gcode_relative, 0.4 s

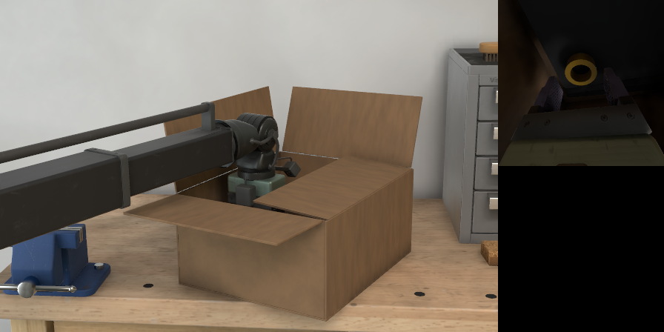R 791 -442 78, 0 0 -100, -44 -90 0, 70. Camera -601 -600 569, 96 12 -26, 12 -99 -2

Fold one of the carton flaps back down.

G91 G1 X0.0 Y0.0 Z40.2
